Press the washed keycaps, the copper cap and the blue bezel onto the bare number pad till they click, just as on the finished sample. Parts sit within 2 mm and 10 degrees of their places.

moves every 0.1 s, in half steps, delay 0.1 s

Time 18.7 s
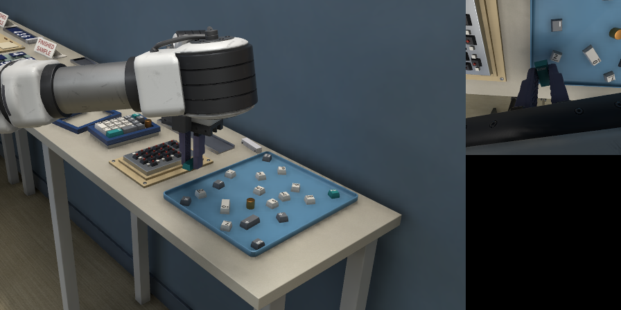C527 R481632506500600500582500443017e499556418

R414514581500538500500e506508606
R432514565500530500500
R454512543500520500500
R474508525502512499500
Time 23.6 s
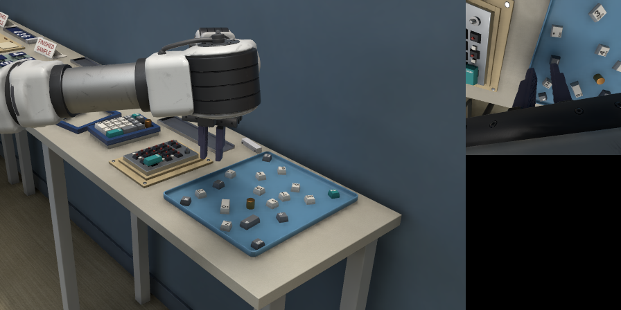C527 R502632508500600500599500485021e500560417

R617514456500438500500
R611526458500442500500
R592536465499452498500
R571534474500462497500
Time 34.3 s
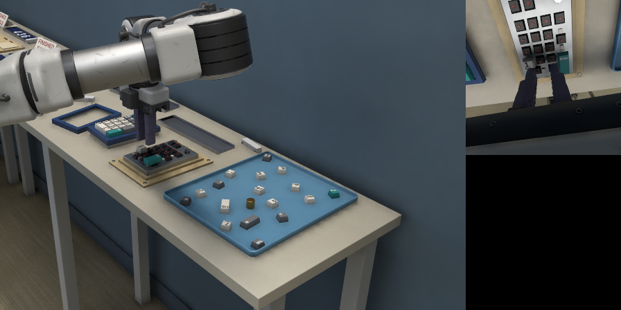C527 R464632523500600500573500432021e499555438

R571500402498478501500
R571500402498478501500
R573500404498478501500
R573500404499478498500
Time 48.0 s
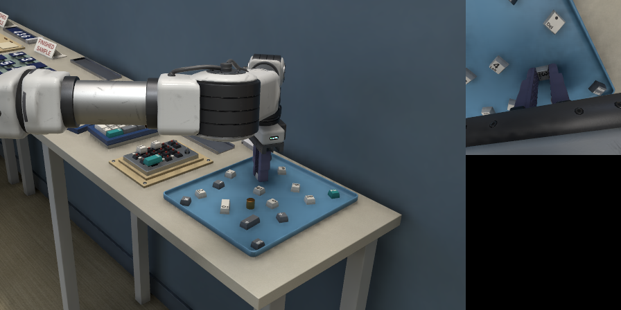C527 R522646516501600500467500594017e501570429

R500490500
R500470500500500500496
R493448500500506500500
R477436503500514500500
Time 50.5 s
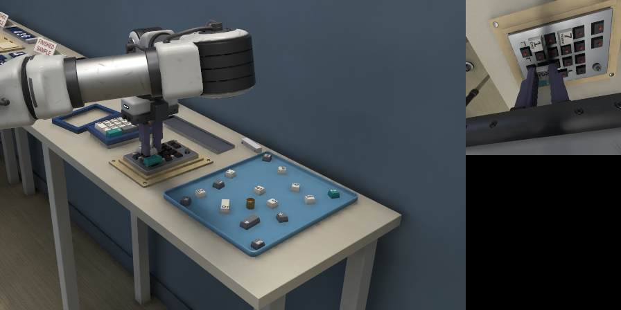C527 R463638526500600500575500566017e499561444

R500508500
hold
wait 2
R500500500500498500510
R500500500500498500504
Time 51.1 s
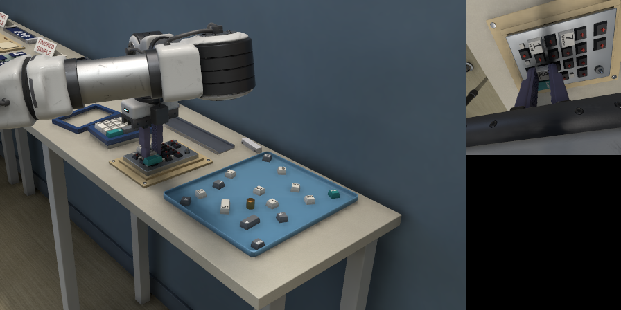C527 R463639526500600500575500566017e499562445

hold
hold
R500494500
R500482500
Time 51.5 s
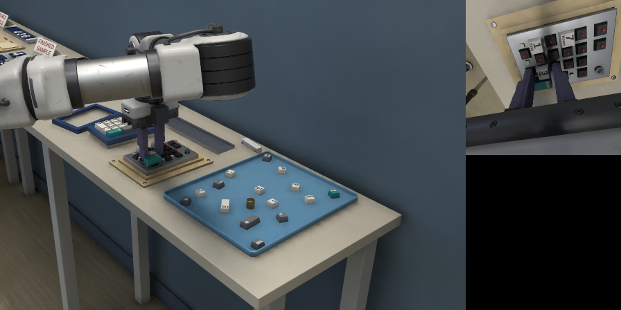C527 R463639526500600500575500566023e499562445

R494478495
R485488487
R482500483
R489506489
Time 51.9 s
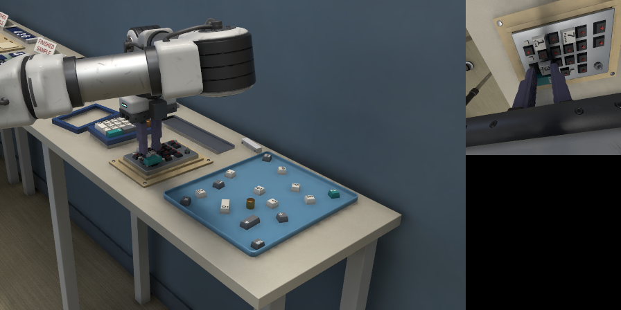C527 R461636524500600500575500566021e499560443

R496512495
R499520498
R499518498
R499518498
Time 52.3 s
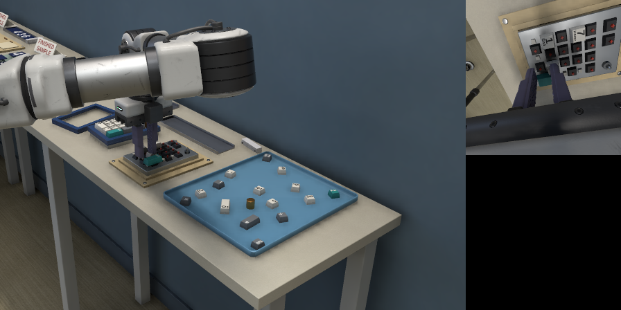C527 R460638523500600501575499566021e499561443

hold
hold
hold
hold
R499496498
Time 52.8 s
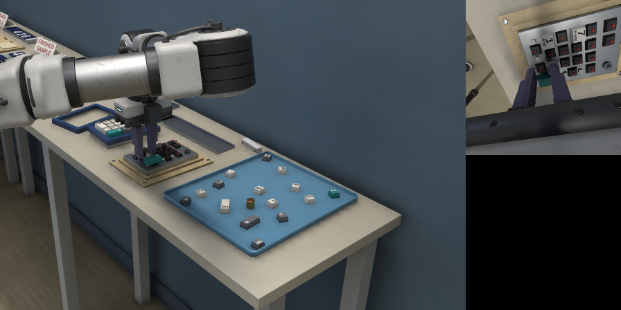C527 R460638523501600501575499566021e499560443

R500476497
R511466491498502501500
R524468479500506500500
R547484459500510500500
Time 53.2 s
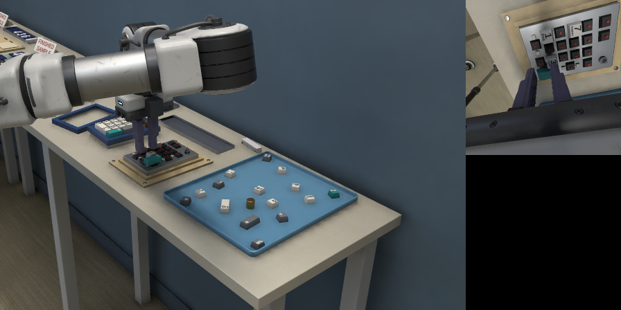C527 R462633521500600500576500565021e499558440

R566496444500514500500
R578500435500516500500
R580502434500516500500
R578514435500514500500
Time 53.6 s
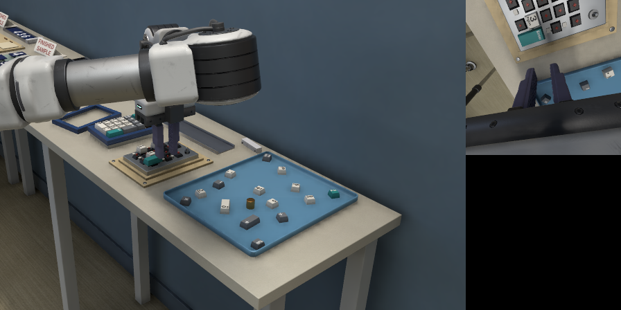C527 R477632509500600501582500557021e500556423

R574526438499514498500
R561534448499512498500
R545532460500510500500
R529526475
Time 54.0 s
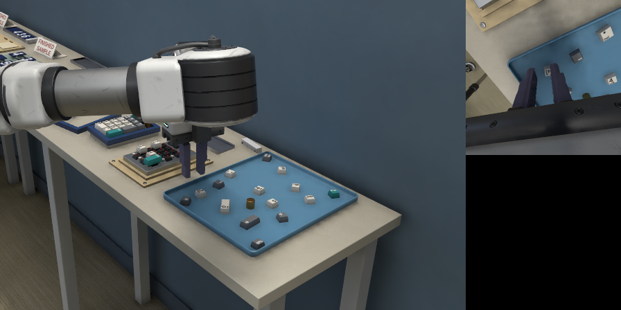C527 R489638498500600500587500550021e498559410

R516516488
hold
R502502499
hold
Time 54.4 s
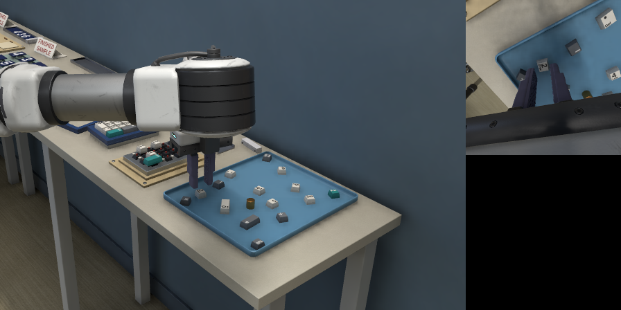C527 R491640497500600500587500549021e498560408

hold
R500512500
R500526500
R500530500
R500526500
R500516500
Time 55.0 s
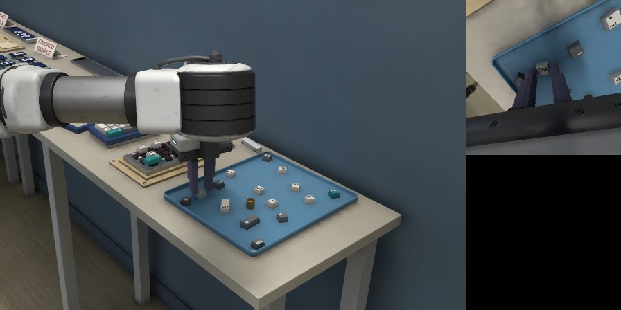C527 R491644497500600500587500549021e499562409

R500508500
R500502500
hold
hold
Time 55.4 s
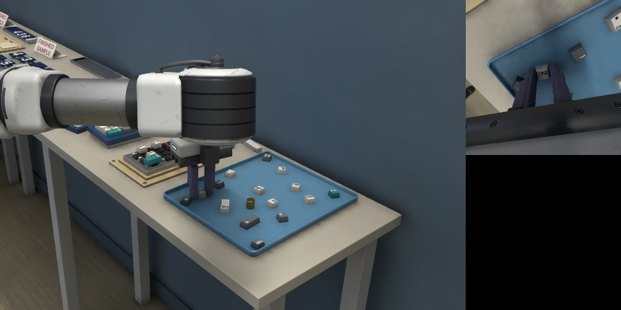C527 R491646497500600500587500549021e499563409

R500500500498500501493
hold
hold
hold
R500490500
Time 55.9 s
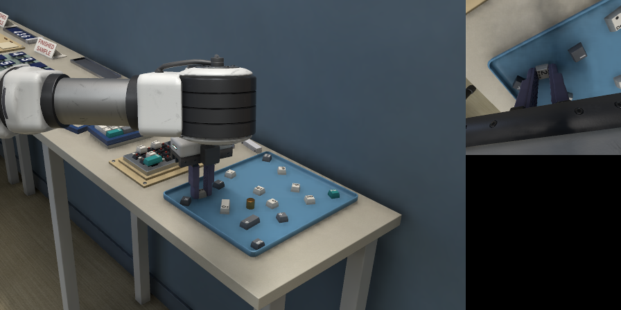C527 R491646497500600500587500549017e499563410

R500470500500500500496
R495448506
R484436515500498500500
R465444537500494500500
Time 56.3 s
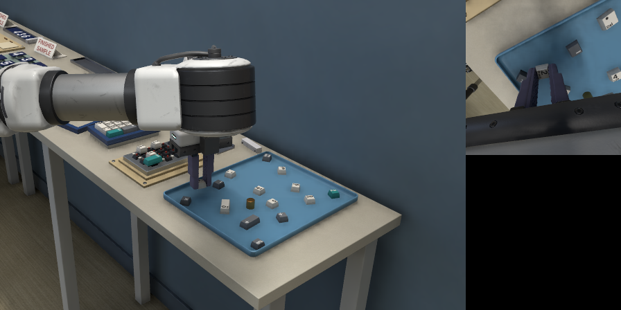C527 R490637498500600500587500549017e498558410

R442464559500488500500
R426484577500486500500
R421494584500484500500e508508602
R422502582500484500500
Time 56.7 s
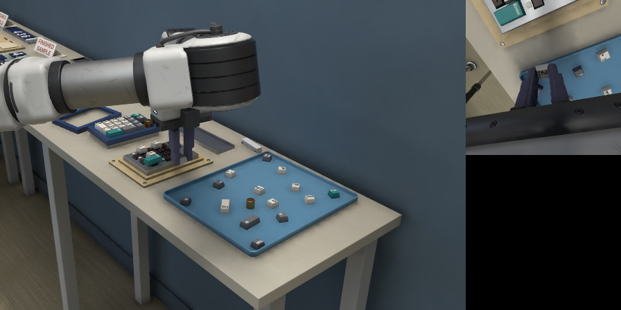C527 R477632512500600500582500557017e500556426

R424510581500486500500
R431516571500488500500
R445518557501490502500
R464514538501492502500
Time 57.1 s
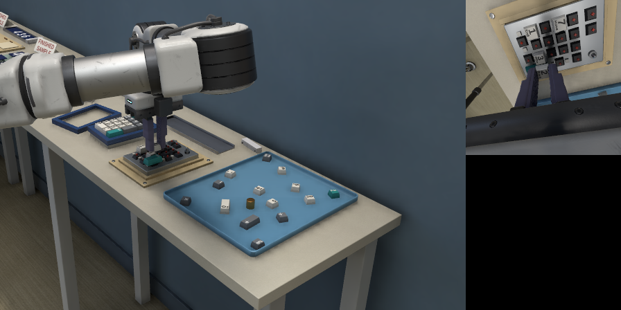C527 R463635526500600499577501564017e499559445

R480510523
R489504511
hold
hold
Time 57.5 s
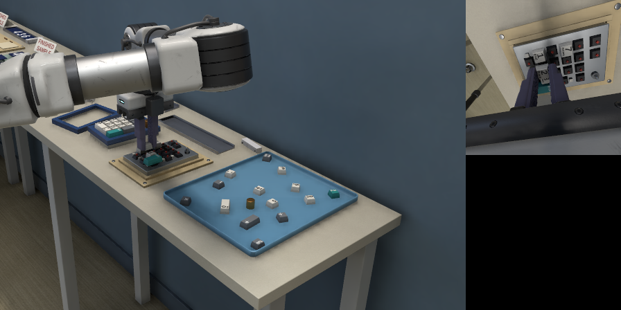C527 R460636529500600500576501566017e498560449

hold
R502504499
R500508497502498499500
R500514497
R499518498
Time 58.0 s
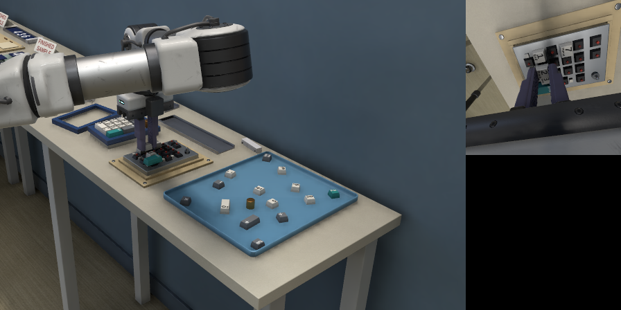C527 R460637529500600500575500566017e498561448

R500514500
R500508500
hold
hold
R500502500500500500510
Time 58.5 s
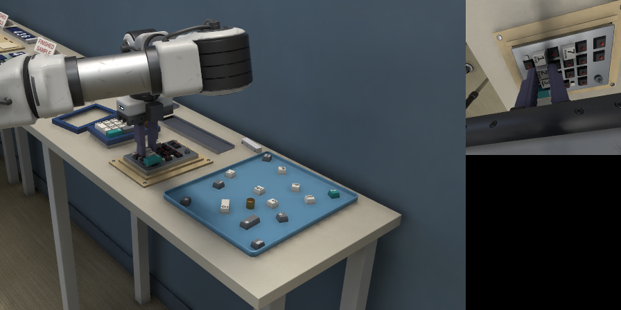C527 R460639529500600500575500566017e498562449

R500502500500500500504
hold
hold
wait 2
R500494500
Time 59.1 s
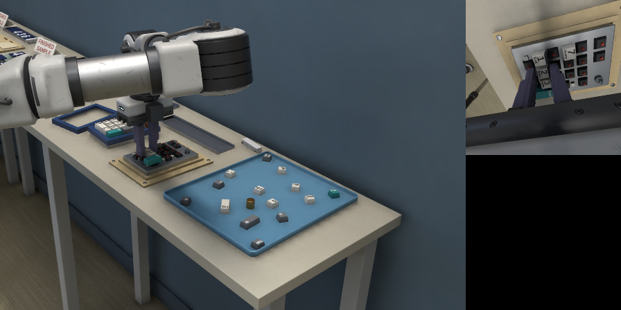C527 R460640529500600500575500566021e498562449

R500482500
R494478495
R485486487
R482500483
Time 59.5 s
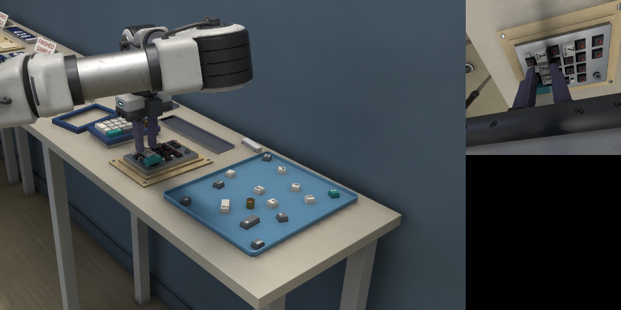C527 R459636528500600500575500566021e498560448

R488506491
R495512496
R497518500
R500520500
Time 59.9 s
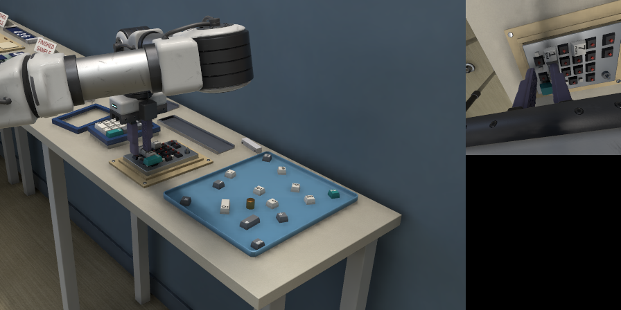C527 R457638527501600501575499566021e498560448

hold
hold
hold
R500496497
R503476498
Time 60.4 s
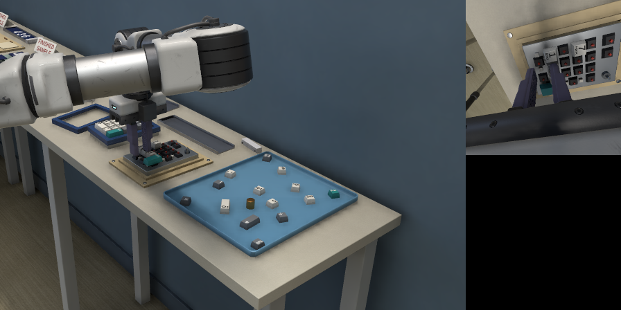C527 R457638527501600501575498566021e498560448

R517468492
R536470485498498501500
R574484471498496501500
R610494459500494500500
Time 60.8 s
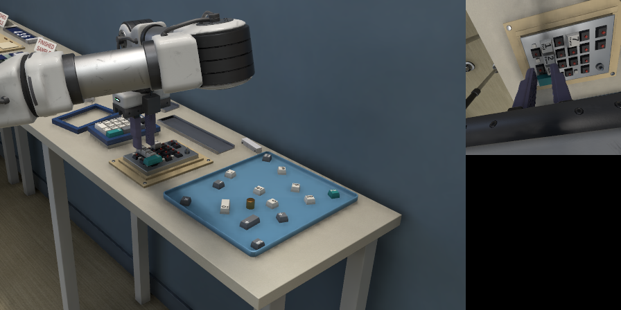C527 R462632525500600500574500567021e499557441

R628500450500492500500
R628500447500492500500
R628500450499492498500
R628502450499492498500
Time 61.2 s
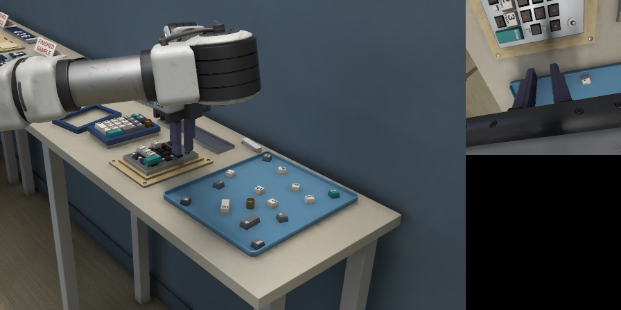C527 R487632515500600500571500571021e500558424

R626514451500492500500
R620526453500494500500
R601534460500494500500
R576532472
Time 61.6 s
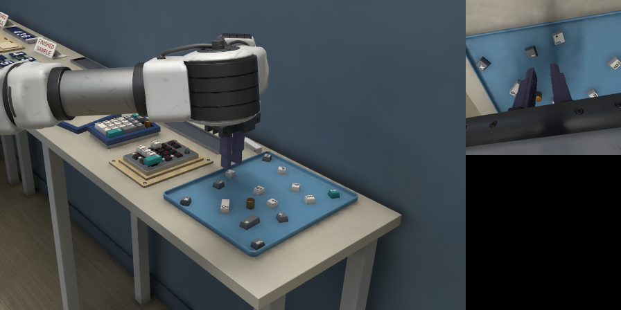C527 R512635505500600500567500574021e500561415

R545526483
R525514491500498497500
R510506497
R504502499
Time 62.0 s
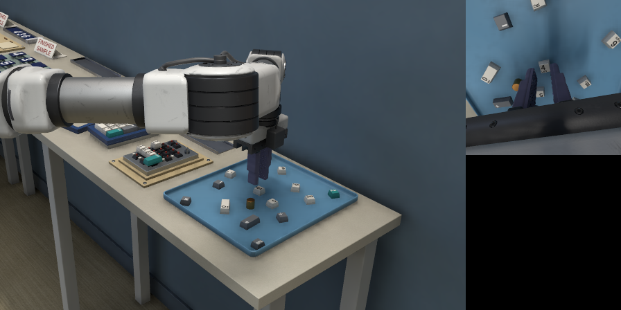C527 R520640501500600500566500575021e500563414

hold
hold
hold
R498512501
R498526501
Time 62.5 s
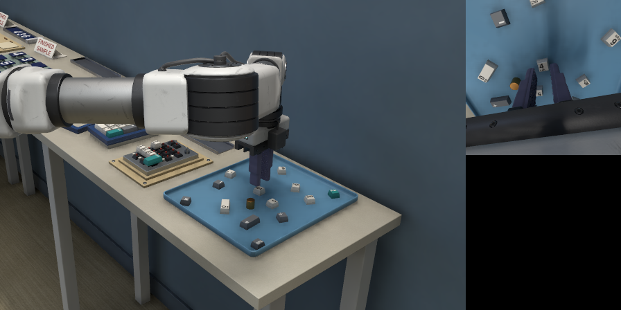C527 R520641501501600500566500575021e500564414

R498532501
R498526501
R500516500
R500508500
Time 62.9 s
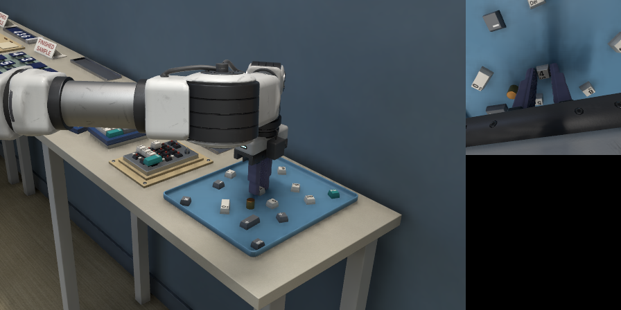C527 R520646501501600500566500575021e500566415

hold
hold
R500502500
hold
hold
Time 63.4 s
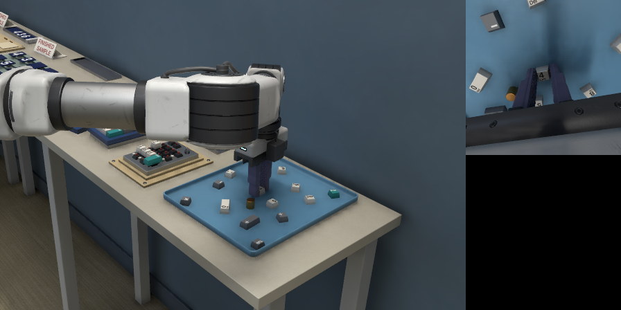C527 R520646501501600500566500575021e500567415

hold
R500500500501500502493
hold
hold
hold
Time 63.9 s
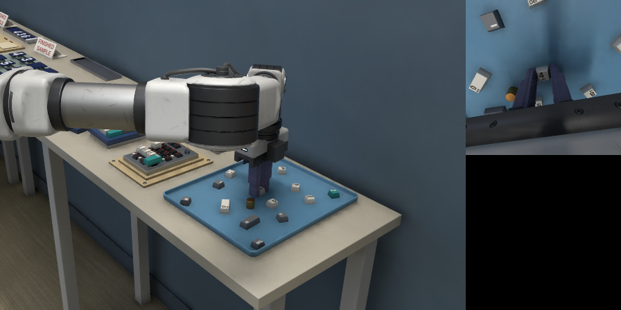C527 R520646501500600501566500575017e500567415

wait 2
R500496500500500500496
R499480498
R497458500500502500500
R488440507497510500500
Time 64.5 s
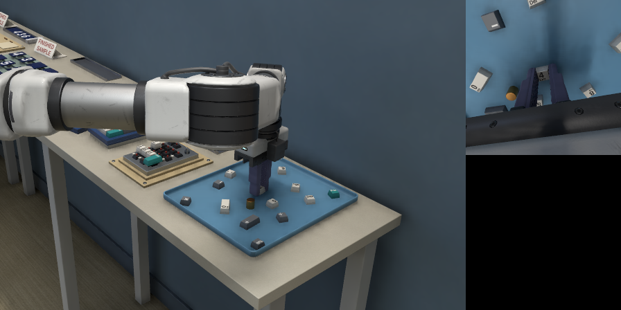C527 R520644501500600501566500575017e500565414

R471436518497524500500
R441450535498548501500e500474520
R415470550500570500500
R401488558500580500500
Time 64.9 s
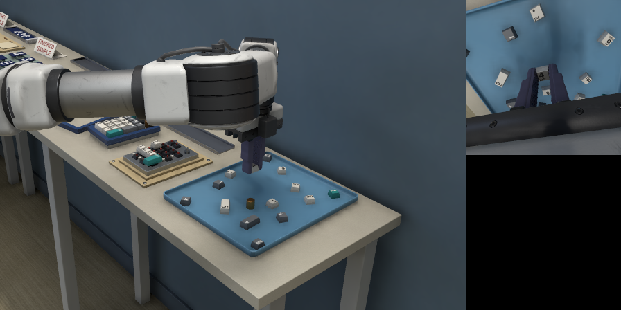C527 R512633506500600500581500558017e500559418

R398494558500584500500
R398498558500584500500
R398500558498584501500
R398500558498584501500
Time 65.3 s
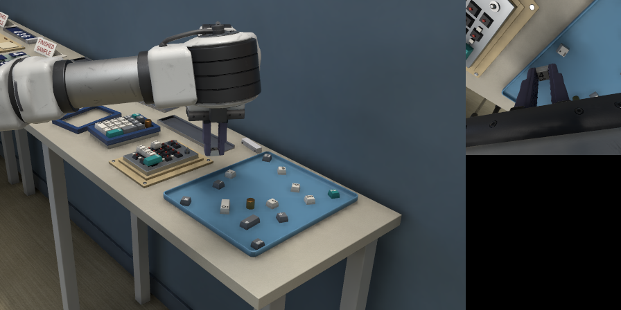C527 R492632518500600500600500505017e500556431

R400500557501584502500
R400506557500582500500
R406514555500578500500
R421518545500566500500
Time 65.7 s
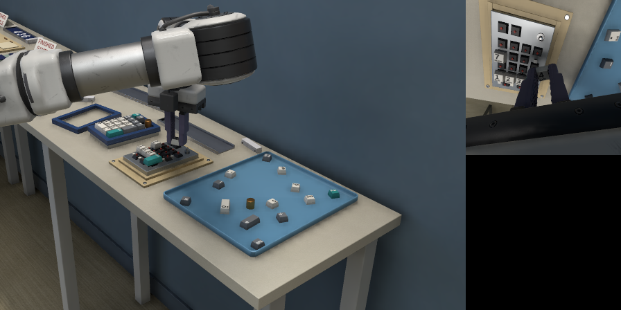C527 R472633530499600500587500450017e498554447

R443518534500550500500
R463512521500532500500
R480508513500518500500
hold
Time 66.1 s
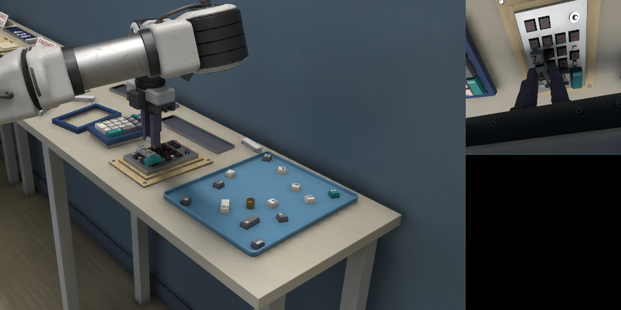C527 R461636536500600500567500426017e496555455

hold
hold
hold
R499504498
R499508498502500499500
